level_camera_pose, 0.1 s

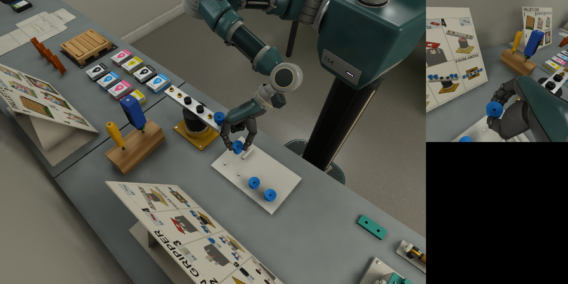R 34 608 405, -7 89 -45, -98 1 18, 21, tips 16 28 124, 23 64 125, 6 64 124, -10 42 56, -22 41 51. Base. Camera 765, -5 82 57, 100 6 0
R508652351493589455402501518021t500500500i500500500m500500500r500500500l500500500 B500500500

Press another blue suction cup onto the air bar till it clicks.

R503643360497589454400501507006t502527490i498486495m500487494l501499501
